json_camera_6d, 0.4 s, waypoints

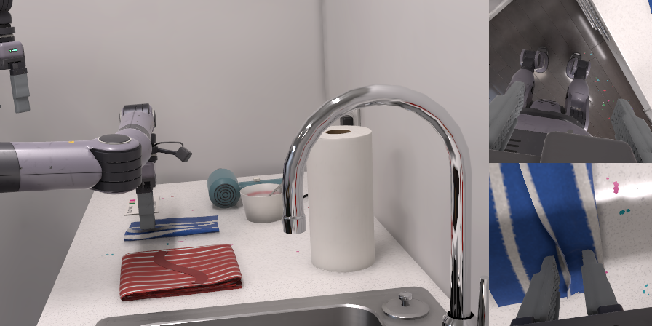R -197 119 1443, 8 99 7, 10 7 -99, 26. L -473 -116 1414, 7 97 23, 77 10 -63, 94. Camera 465, -7 -97 -23
{"right": {"position": [-0.197, 0.119, 1.443], "rotation": [0.992, -0.090, 0.094, 0.100, 0.066, -0.993], "gripper": 0.026}, "left": {"position": [-0.473, -0.116, 1.414], "rotation": [0.635, -0.220, 0.740, 0.769, 0.097, -0.632], "gripper": 0.094}}

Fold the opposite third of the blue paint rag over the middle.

{"right": {"position": [-0.105, 0.067, 1.517], "rotation": [0.996, -0.078, 0.045, 0.061, 0.224, -0.973], "gripper": 0.026}, "left": {"position": [-0.473, -0.116, 1.414], "rotation": [0.635, -0.220, 0.740, 0.769, 0.097, -0.632], "gripper": 0.094}}
